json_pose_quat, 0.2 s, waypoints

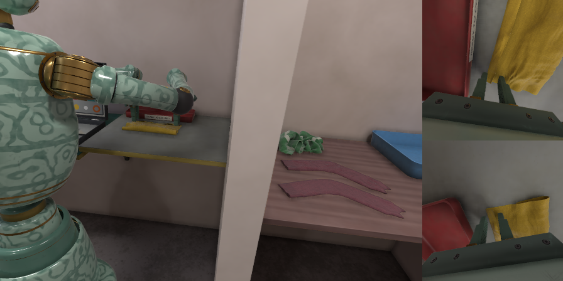R 582 -276 83, 1 0 -100, -97 -24 -1, 24. L 533 -72 83, 1 0 -100, -97 -25 -1, 24. Base. Camera -387 -776 499, 86 28 -42, 34 -94 7
{"right": {"position": [0.582, -0.276, 0.083], "rotation": [0.003, -0.787, 0.617, -0.001], "gripper": 0.024}, "left": {"position": [0.533, -0.072, 0.083], "rotation": [0.001, -0.789, 0.614, -0.003], "gripper": 0.024}, "base": [0.000, 0.000, 0.000]}

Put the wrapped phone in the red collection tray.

{"right": {"position": [0.582, -0.276, 0.086]}, "left": {"position": [0.533, -0.073, 0.086], "rotation": [0.000, -0.789, 0.614, -0.003]}}
